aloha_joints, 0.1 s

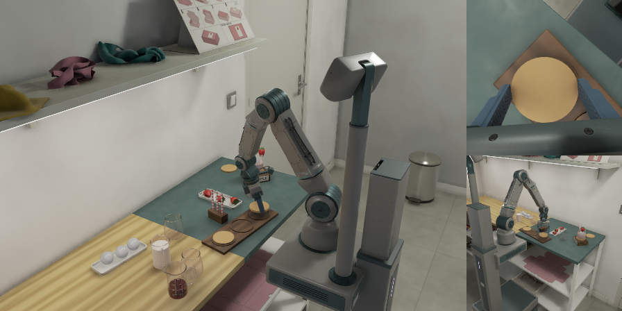R joints -10 27 -27 129 -3 35 -56, 393 -124 60, -19 -19 -96, -69 72 0, 83. Torso joints 529. Base. Camera -399 1248 1015, 51 -76 -42, -84 -55 -2
[-0.182, 0.466, -0.464, 2.245, -0.044, 0.614, -0.979, 0.75, 0.529, 0.000, 0.000, 0.000]

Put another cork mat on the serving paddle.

[-0.186, 0.476, -0.453, 2.250, -0.036, 0.600, -0.972, 0.72, 0.529, 0.000, 0.000, 0.000]
